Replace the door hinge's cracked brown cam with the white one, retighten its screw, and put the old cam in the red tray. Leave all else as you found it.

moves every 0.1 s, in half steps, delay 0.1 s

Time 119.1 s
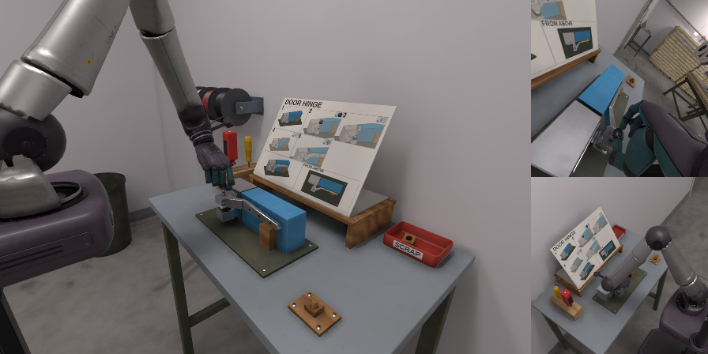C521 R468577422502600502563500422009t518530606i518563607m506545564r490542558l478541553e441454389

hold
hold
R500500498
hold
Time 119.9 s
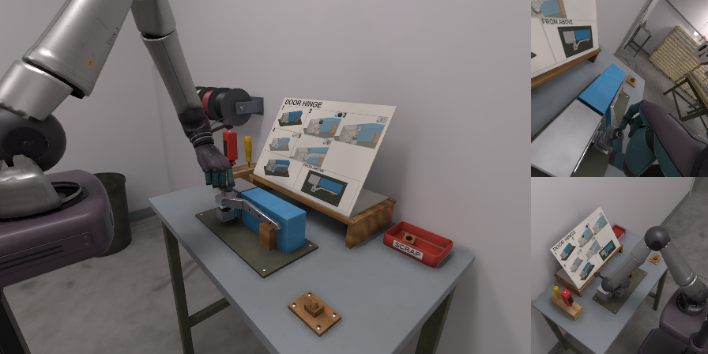C521 R468578422502600502563500422009t518530606i518563607m506545564r490542558l478541553e441455390

R500506496502500496500
R500506496502500496500
hold
hold
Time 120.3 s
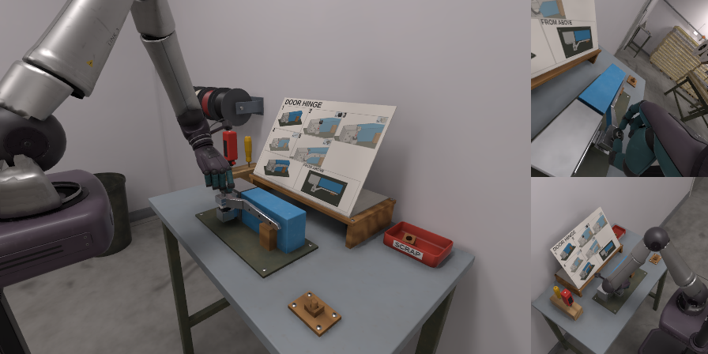C521 R469579422505600503563499422009t518530606i518563607m506545564r490542558l478541553e441455391

hold
Rt500502499i500497499r500501499
Rt500501500i500499500r500501500
Rt500499500i500501500r500499500
Rt500496500i500503500r500499500
R500500498t500494500i500506500
Rt499493501i499507500m500499504r500500503l500500502
Rt499496500m500499507r500500504
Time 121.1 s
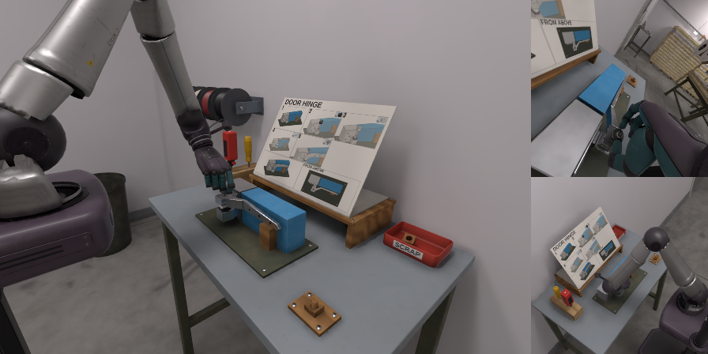C521 R469579422505600503563499422014t518527606i518566607m506545564r490541558l478541553e441455391

Rm500499507r500499503l500498505
R500496496m500500506r500500502l501499504
R500484496r500500502l501499504
R500468498r500500502e498486476
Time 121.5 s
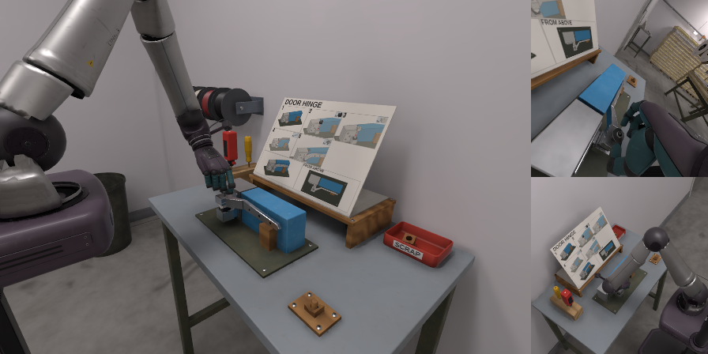C521 R469579422505600503563499422020t517523606i517571607m506543572r490540562l478539557e441455391

R500450498r500500502e491476467
R500438498r500500502
R500434496r500500502
R500438496
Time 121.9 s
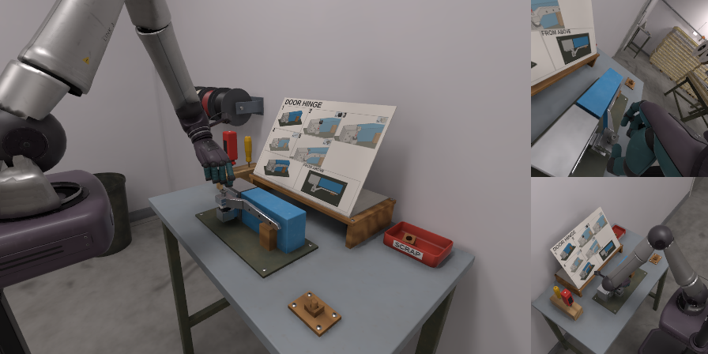C521 R469572422505600503563499422020t517523606i517571607m506544574r490541564l479539559e439452386

R500458498
R500478498
R500492498500500502500
hold
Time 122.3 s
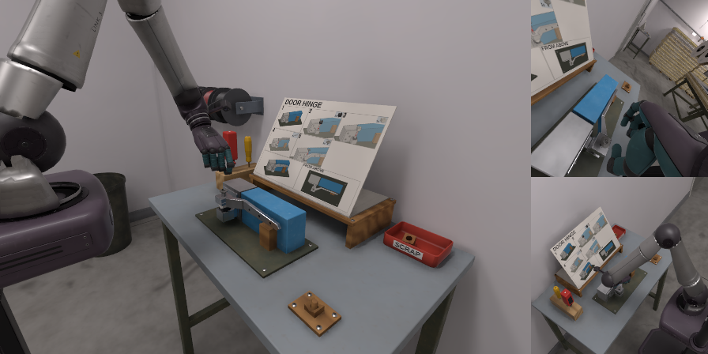C521 R469564422505600503563499422020t517523606i517571607m506544574r490541566l479539559e436448382

hold
hold
Rt500499501i499501502m500500501
Rt501494509i500508511m499501512
Rt502483516i501521517m498509532
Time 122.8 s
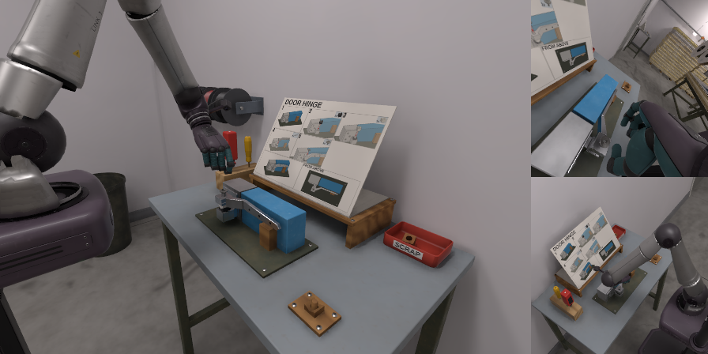C521 R469564422504600503563500422020t517522606i517572608m506544574r490541566l479539559e436448381

Rt500473515i505528513m499538546
Rt499473507i506523504m501559536
Rt498484501i506511500m502544518
Rt498494499m501524501
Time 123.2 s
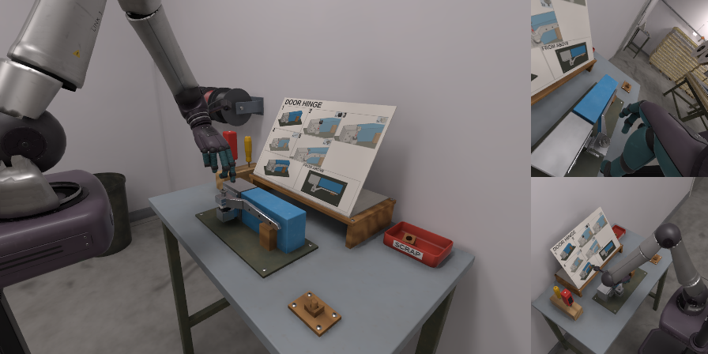C521 R469564422504600503563500422079t517496624i521602625m505578623r490541566l479539559e436448381

Rt498497499i501501500m500511499
hold
Rt500500501i500499500m500499500
R498496504500496500500t500518502i500488501m500487500
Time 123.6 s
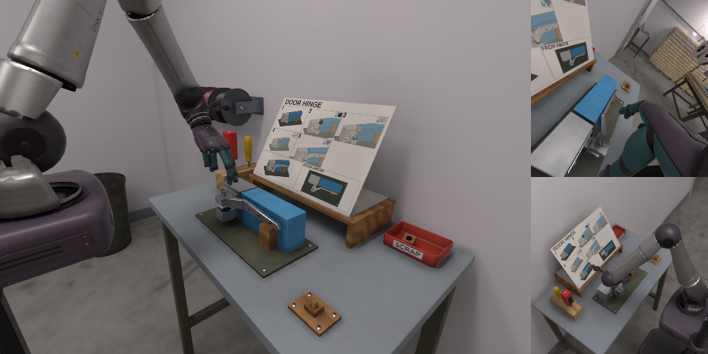C521 R469564422504600503563500422096t515489623i524605624m506606625r490541566l479539559e436448381

R495490514500488500500i500486501
R491482531500478500500i500488500m500488500
R486472545500468500500i500494500
R485468558500460500500t500503500i500498500m500496500r500500499l500500499
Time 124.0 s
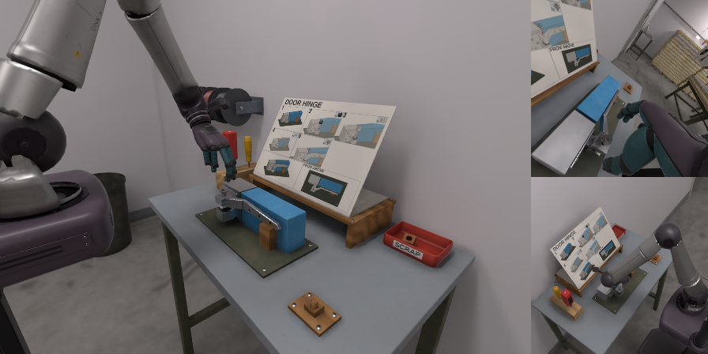C521 R468563425504600503567499426071t515505625i523591626m506592625r490541566l479539559e436448381

R483464562500456500500t500503500i500495500m500495500r500500501l500500501
R484464564500454500500r500500501l500500501
R484464564498454500500t500500499i501500500m500499500
R484464564498454500500t500505500i500499500m500498500r500500498l500500498e496498498
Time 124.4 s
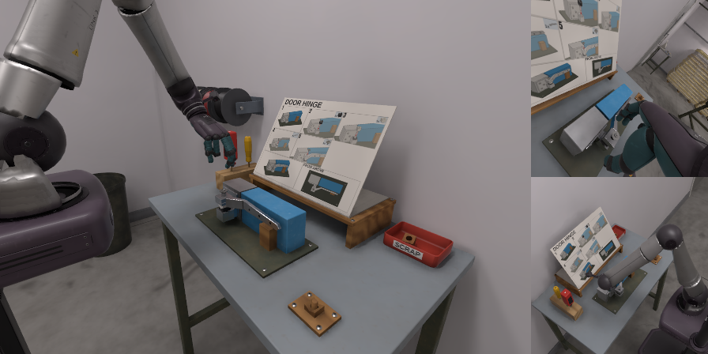C521 R465558435503600503583499444062t515509625i523585625m506585625r490540566l479539560e433447381

R484464566498454500500t500499500m500499500r500499500l500500499e498498498
R484462566500456500500t500504500i500496500m500497500r500500499e498498498
R484462564500456500500t500499500i500499500m501500500r500500501e498498498
R482462564500456500500t500499500
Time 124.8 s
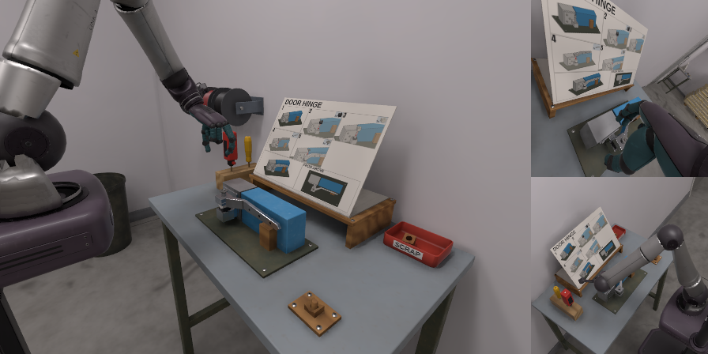C521 R463552446502600502595499468059t515510625i524584625m506584625r490540566l478539559e432447381

R482464564500454500500m500501500
R484464566500454500500
R484464566500454500500
R484462564500454500500
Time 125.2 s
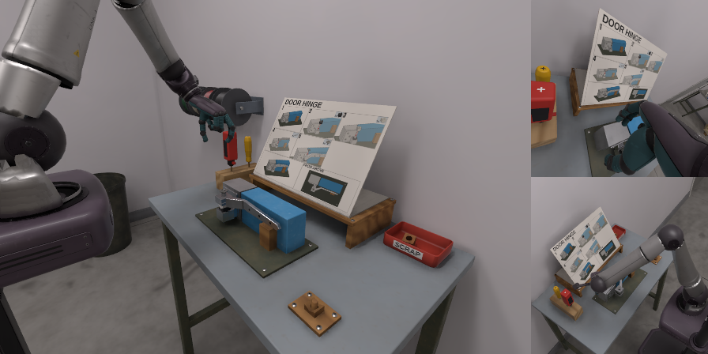C521 R460546458501600502600499493059t515510625i524584625m506584625r490540566l478539559e432446381

R484464564500454500500
R486466566500454500500
R492472571500456500500
R503482576500456500500
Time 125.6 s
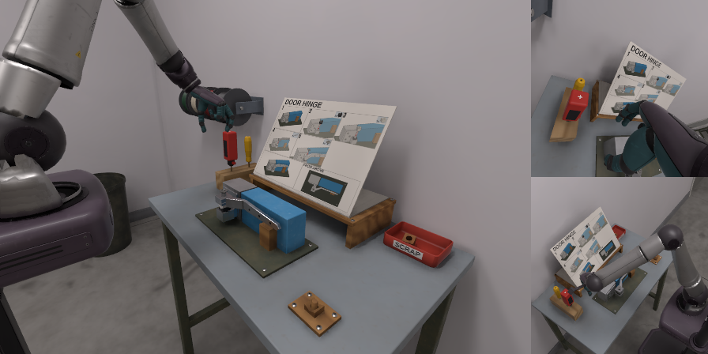C521 R457540469501600502598499520059t515510625i524584625m506584625r490540566l478539559e433447381

R513492581500454500500e539530531
R526502584500456500500
R534510587500456500500
R533512579500462500500
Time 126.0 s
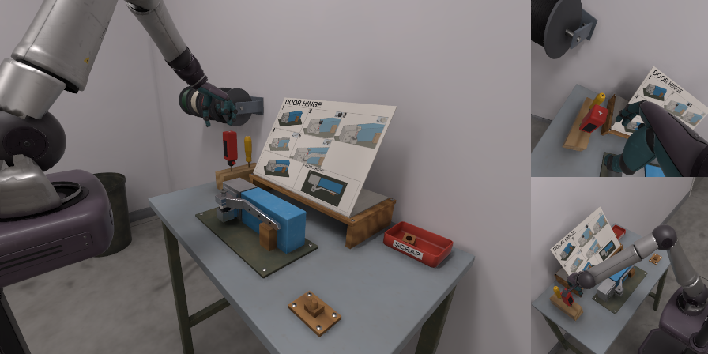C521 R458538483500600501590500545059t515510625i524584625m506584625r490540566l478539559e438451386

R530512564500470500500
R520506540502480500500
R510502519
hold
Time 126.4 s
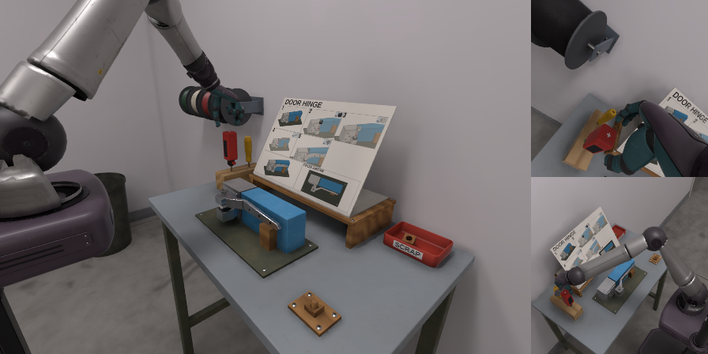C521 R463540495500600500579500561059t515510625i524584625m506584625r490540566l478539559e444458392

hold
R500500498
R500500498500500500500
hold
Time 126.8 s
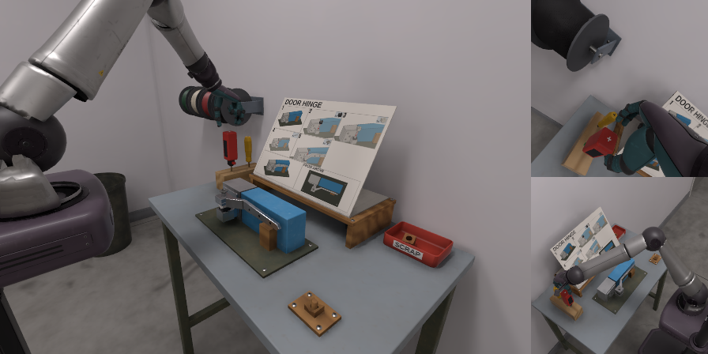C521 R464540496500600501578500562059t515510625i524584625m506584625r490540566l478539559e445458392

hold
R501514494
R501534494498502500500
R501554494
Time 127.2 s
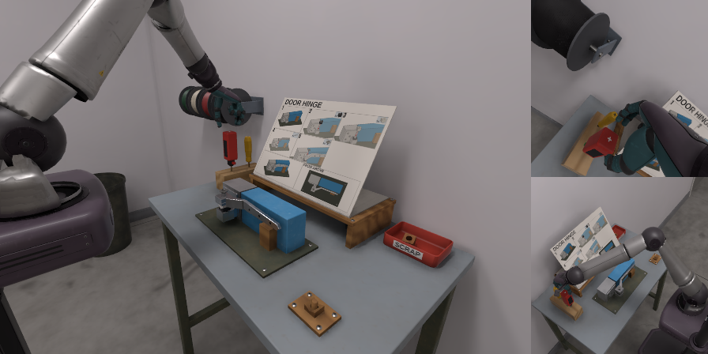C521 R464542496500600501578500562059t515510625i524584625m506584625r490540566l478539559e445458392

R500566496e510524523
R502572496e512526523
R500576496e510528525
R500570496e506526526
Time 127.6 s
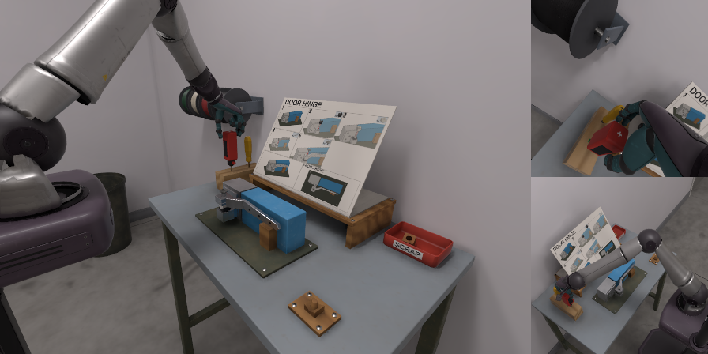C521 R464553496500600499579501562059t515510625i524584625m506584625r490540566l478539559e446462396

R498562496e504524524
R500540498
hold
hold
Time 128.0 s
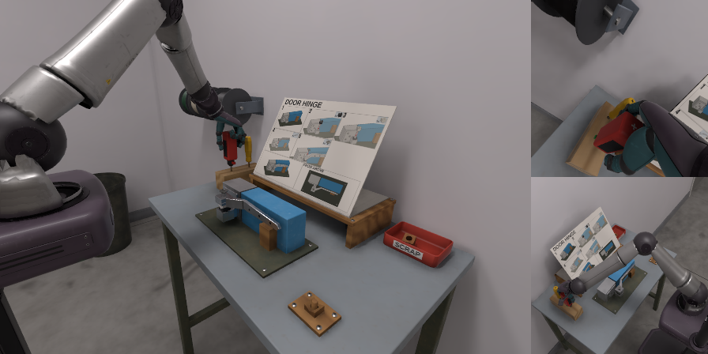C521 R464563496500600499579501562059t515510625i524584625m506584625r490540566l478539559e447466399

Rt500505500i500494500m500494500
Rt500511500i500488500m500488500
Rt500512500i500488500m500488500
Rt500511500i500488500m500488500
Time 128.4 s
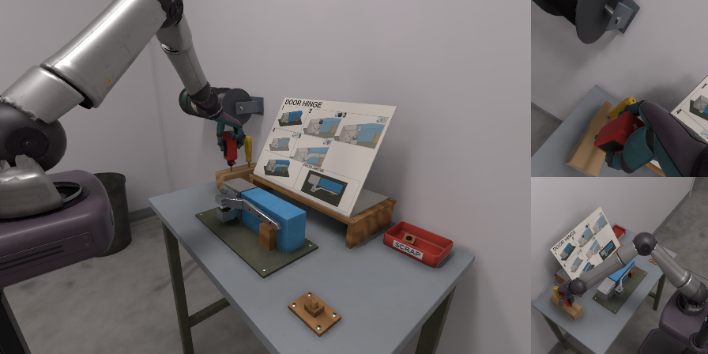C521 R464563496500600499579500562044t515517625i524576626m506576625r490540566l478539559e447466400

Rt500503500i500494500m500495500
R500498496t501509498i499496499m500497499r500500499
Rt502522494i499492497m500493496r500500497l501501498
Rt503532490i498487496m500488495
Rt502529491i498486496r500500497l501501497
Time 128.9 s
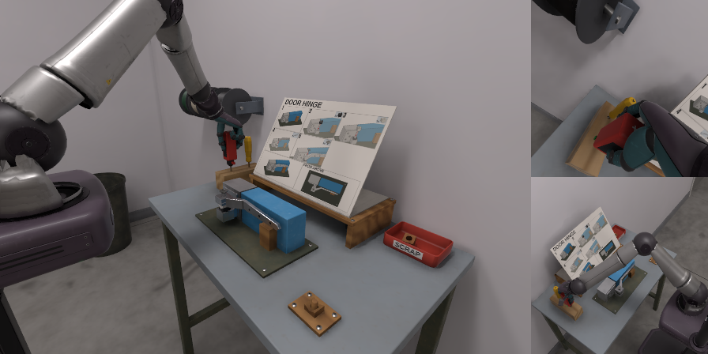C521 R464563496500600499579500562037t515519624i524572626m506572625r490540565l478539559e447466400

Rt502529491i498483496m499484495r500500497
Rr500500497l500500498
Rr500500497l500500498
hold
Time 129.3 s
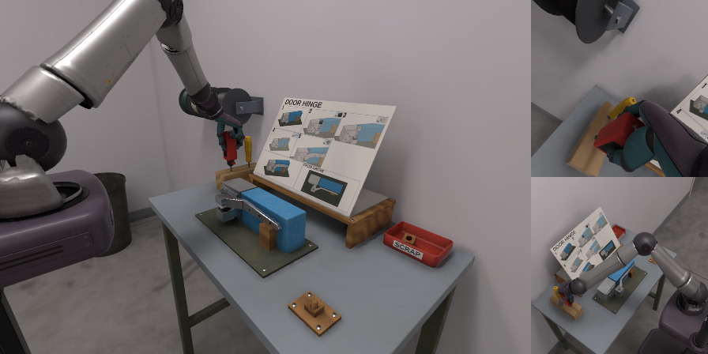C521 R464563496500600500579500562036t515520624i523572625m506572625r490540561l479540555e447466400

Rr500501497l500501498
hold
R500484496
R500460496r500501498l500501498
R500426498
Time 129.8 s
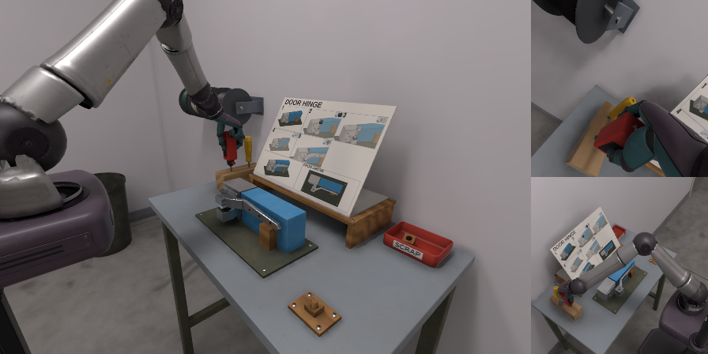C521 R464563495500600499579501562036t515520624i523571625m506571625r490541558l478541553e447466400

R500396498
R497382494t502530491r499502499
R493386487e490464461
R481402472e488462455
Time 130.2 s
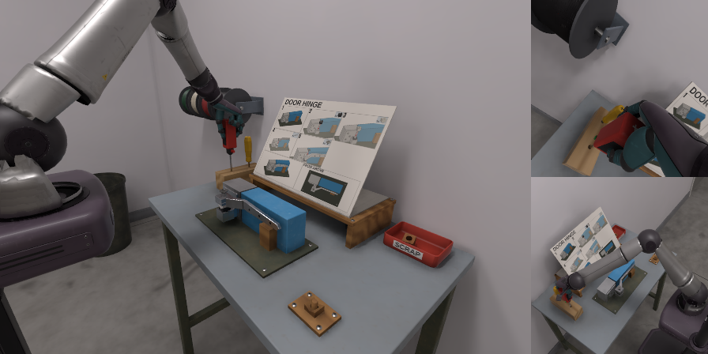C521 R464549496500600500579500561036t515520624i523571625m506571625r490542556l478542551e445461395

R468418455e481456447
R464434433
R470448412
R488462393
